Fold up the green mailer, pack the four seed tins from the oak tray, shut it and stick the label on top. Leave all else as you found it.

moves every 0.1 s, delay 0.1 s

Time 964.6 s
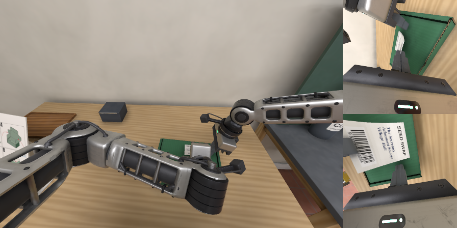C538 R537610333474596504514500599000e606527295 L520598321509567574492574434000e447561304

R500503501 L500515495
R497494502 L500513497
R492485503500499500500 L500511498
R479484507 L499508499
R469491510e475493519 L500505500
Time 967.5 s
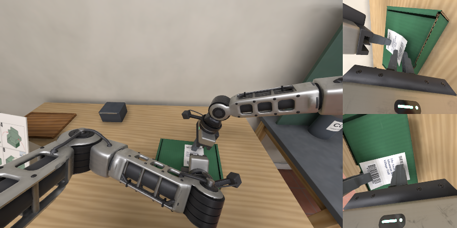C538 R522610337474597504513500599000e594527305 L520606318508567574492574434013e448564303

L500500500
L500500496
L499499491
L498498486
L495495484500501500500
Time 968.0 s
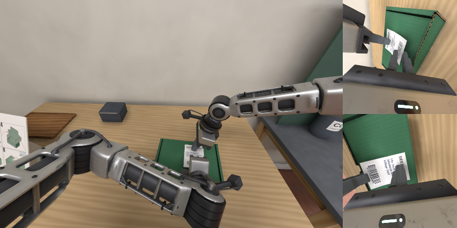C538 R522610337474597504513500599000e594527305 L520605315508567574492574434013e449565302

L484485489500507500500
L472474497500514500527
L466470510500515500500
L466473519500511500500
L471478520500508500500e448469496
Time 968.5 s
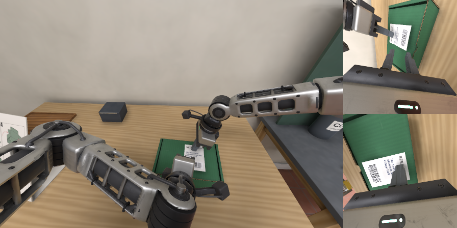C538 R522610337474597504513500599000e594527305 L508594314522567571480575436040e427555304

L478483517500506500500e459476493
L488490510500504500500
L496497504
R500509500
hold
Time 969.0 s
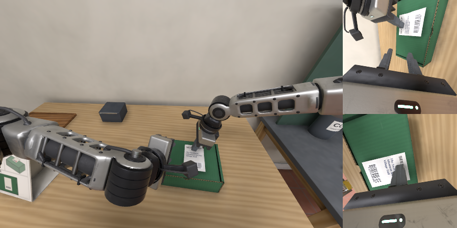C538 R522610337474597504513500599000e594527305 L500588319528566569475575438040e415548301

hold
hold
L500502502
L499502503
hold
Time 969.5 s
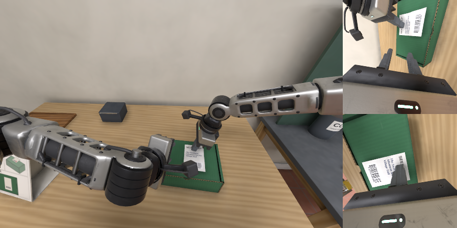C538 R522610337474597504513500599000e594527305 L500588319528566570475575438040e415548301

hold
hold
R500499500
R500490497
R497487483
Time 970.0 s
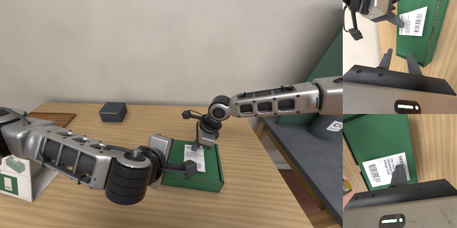C538 R523609337474597503513500599000e595526304 L499588319527567569475575438040e415548301

R495493470
R496503477
R499511491e498500501
R500515498
R500513499
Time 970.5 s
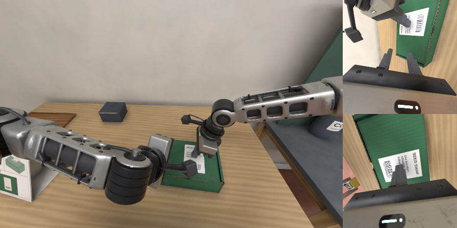C538 R521609328474597503513500599000e596524303 L499588319527567569475575438040e415548301

R500508499
R500506499
R500497498
R499487495
R497486483
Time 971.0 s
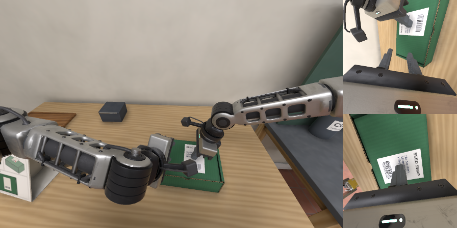C538 R521609327474597503513500599000e596523302 L499588319527567569475575438040e415548301

R496494471
R497505477
R498512491
R499515498e496505504
R500514500e497505503
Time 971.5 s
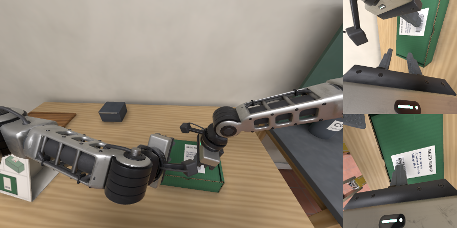C538 R520608318474597503513500599000e597524302 L499588319527566569475575438040e415548301

Re497502502
R501508500
hold
hold
hold
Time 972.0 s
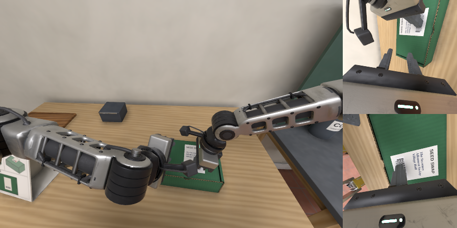C538 R520610319474596504513500599000e596524303 L499588319527566570475575438040e415548301

R503493500 L489495509
R506478500 L477490518
R512463502 L468485524
R521459502500500500540 L464483525
R529462504 L468485523
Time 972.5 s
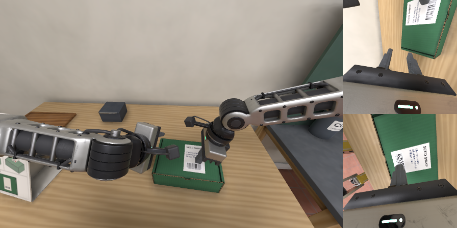C538 R524599319474597504513500599003e601520299 L489583327527567569475575438040e404543296

R535467505 L476489518
R539469506e527494467 L487494510
R539471506
R533476506
R525483505 L500501500
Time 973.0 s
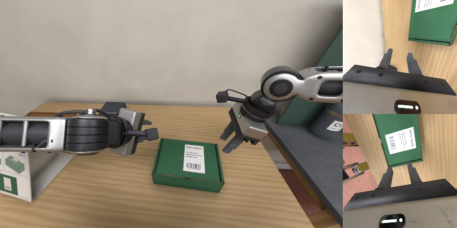C538 R545581322474596503513500599040e618517279 L480579333528566569475575438040e393538287

R514491503
hold
R500500500
L500500500
hold
hold
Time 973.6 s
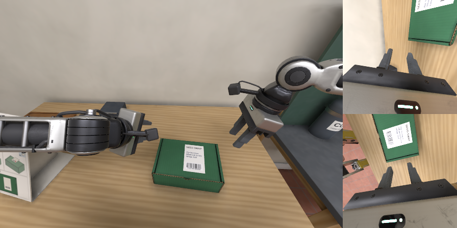C538 R548578323474597503513500599040e619517277 L480579333527567569475575438040e393538287

hold
L500499499
hold
hold
hold
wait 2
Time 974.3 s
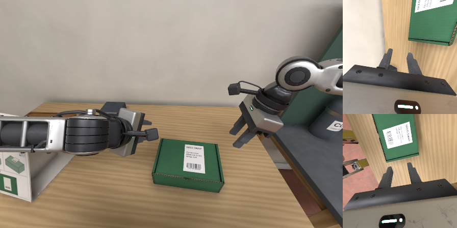C538 R548578323474597503513500599040e619517277 L480579333527566569475575438040e393538287

hold
hold
hold
hold
hold
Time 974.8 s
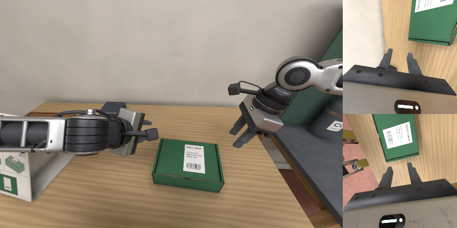C538 R548578323474597503513500599040e619517277 L480579333527567569475575438040e393538287

done
